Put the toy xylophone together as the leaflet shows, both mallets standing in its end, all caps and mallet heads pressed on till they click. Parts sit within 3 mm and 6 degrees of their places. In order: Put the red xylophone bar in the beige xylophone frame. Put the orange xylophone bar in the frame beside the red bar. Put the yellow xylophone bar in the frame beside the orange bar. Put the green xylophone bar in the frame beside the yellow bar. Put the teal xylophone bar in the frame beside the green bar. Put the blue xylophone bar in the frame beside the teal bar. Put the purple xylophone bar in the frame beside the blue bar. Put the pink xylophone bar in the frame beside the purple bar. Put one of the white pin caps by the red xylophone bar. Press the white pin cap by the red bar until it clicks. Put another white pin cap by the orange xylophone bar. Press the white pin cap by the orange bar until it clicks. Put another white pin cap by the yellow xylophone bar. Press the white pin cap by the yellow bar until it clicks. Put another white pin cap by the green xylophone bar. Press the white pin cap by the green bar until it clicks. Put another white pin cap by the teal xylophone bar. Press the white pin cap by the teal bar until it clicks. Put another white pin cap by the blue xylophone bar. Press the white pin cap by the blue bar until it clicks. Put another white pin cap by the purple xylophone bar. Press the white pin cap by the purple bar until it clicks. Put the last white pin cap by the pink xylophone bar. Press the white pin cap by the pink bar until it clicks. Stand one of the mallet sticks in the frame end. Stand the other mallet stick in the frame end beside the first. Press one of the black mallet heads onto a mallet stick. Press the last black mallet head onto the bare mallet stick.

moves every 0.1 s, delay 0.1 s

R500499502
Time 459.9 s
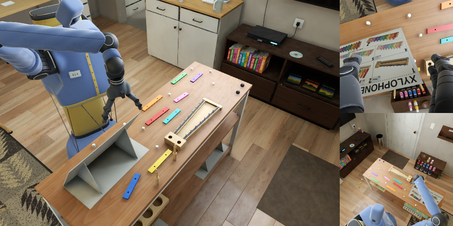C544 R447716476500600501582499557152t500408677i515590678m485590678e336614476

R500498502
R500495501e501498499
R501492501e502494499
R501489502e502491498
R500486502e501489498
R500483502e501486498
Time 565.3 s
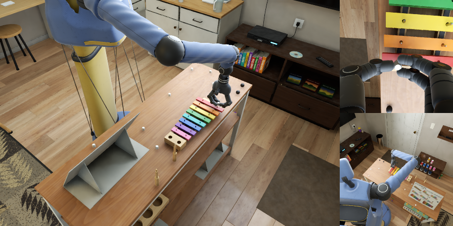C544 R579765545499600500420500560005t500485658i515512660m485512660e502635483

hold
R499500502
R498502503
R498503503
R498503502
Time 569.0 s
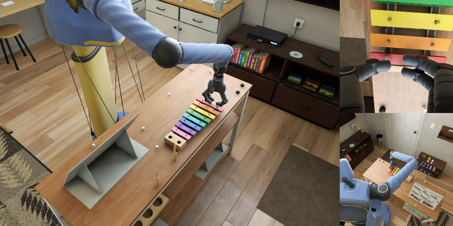C544 R573766550501600499420501560022t500477659i515521660m485522661e501638482

R502478523t500499501e511490509
R504483538t500501497e520494519
R505493549e525503527
R506499554t500501497e527508532
R507502554t500501499e527508534
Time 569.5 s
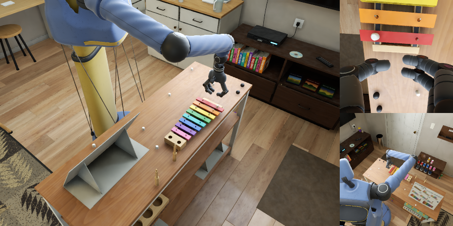C544 R575760568500600500420500560023t500476659i515521660m485522661e508635490

R506504552
R505504552
R505503552
R506504553e525500541
R506507552e526493544
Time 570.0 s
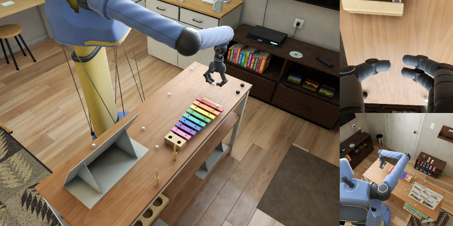C544 R578763596499600500420500560022t500477659i515521660m485522661e522640510

R506510548500500499500e521500541
R503514535
R501514520
R500509508
hold
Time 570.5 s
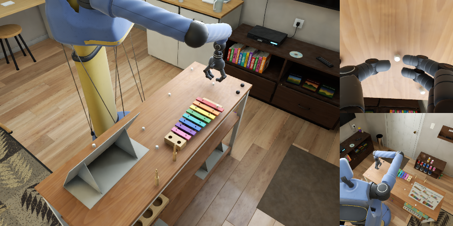C544 R580770615500600500420500561022t500477659i515521660m485522661e531641528

hold
hold
hold
hold
R500507501
R500515501
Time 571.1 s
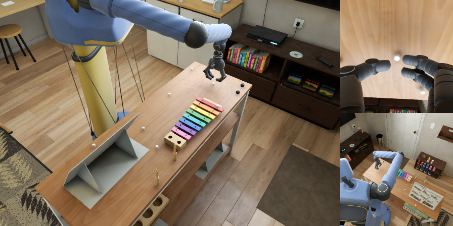C544 R581770615500600500420500560022t500477659i515521660m485522661e531642529

R499521501
R498521501
R499516501
R499509501
hold
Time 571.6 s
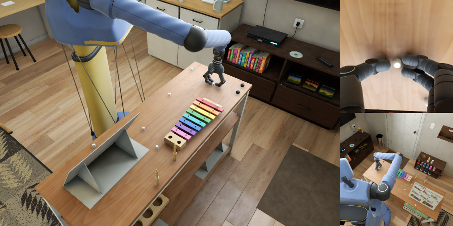C544 R581780615500600500420500560022t500477659i515521660m485522661e531648531

R499500500
hold
hold
Rt500504500i500496500m500495499
Rt500505500i500495500
Ri500495500m500495500
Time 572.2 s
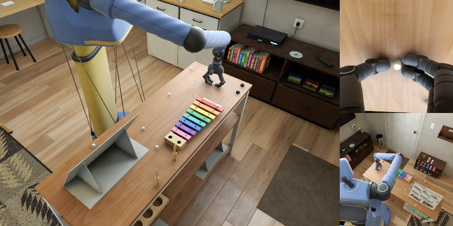C544 R581781615500600500420500560020t500478659i515521660m485521660e531649531

Rt500503500i500495500m500495500
Rt500503500i500495500m500495500
Rt500503500i500495500m500495500
Rt500504500i500495500m500495500
Rt500499500i500501500m500495500
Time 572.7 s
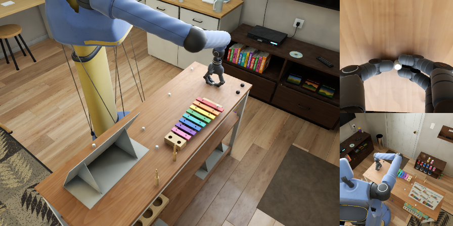C544 R581781615500600500420500560007t500483659i515513660m485513660e531649531

Rt500500499i500499500m500498500
Rt500502499i500498499m500500499
R499498501t500503499
R499495501i500497499m500500499
R499491500m500499499
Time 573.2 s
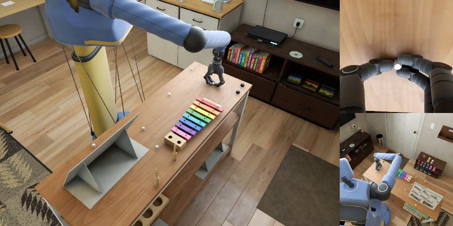C544 R581781615500600500420500560005t500484659i515512660m485511660e531649531

R498482492m500498499
R497474482
R495474468e490480469
R493479455e485481462
R492486450e482487462
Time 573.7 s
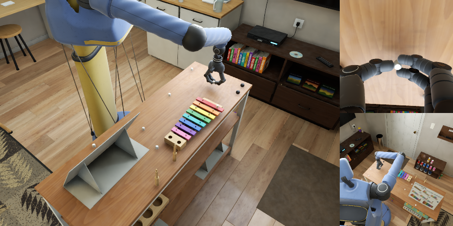C544 R580771606501600500420501561005t500484659i515512660m485511660e528642522

R493489448
R492490449
R492490449
R493490448
R492490449e476489468
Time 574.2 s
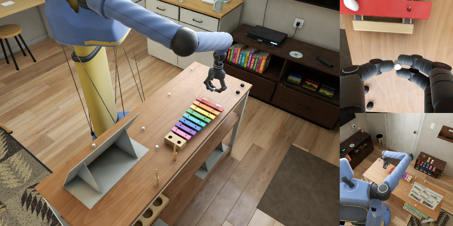C544 R576765578501600500420500560004t500484659i515512660m485511660e516635499

R492491448e476488470
R492491448
R492494449
R492499451499500501500
R494506465
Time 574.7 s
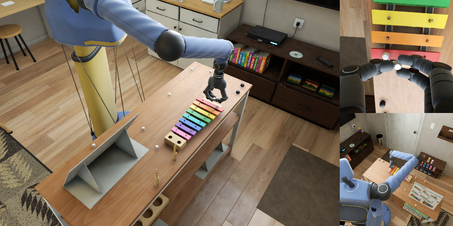C544 R573762548501600500420500560004t500484659i515512660m485511660e501629481

R496510479
R498508491
hold
hold
hold
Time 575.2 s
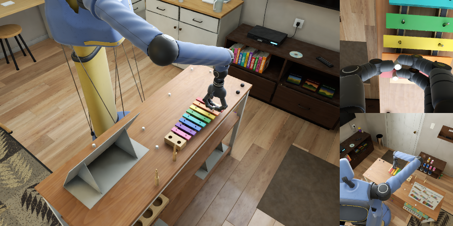C544 R571765537500600500420500560004t500484659i515512660m485510660e496631477

hold
R500500501
R500502502
R500504502e502501502
R499504501
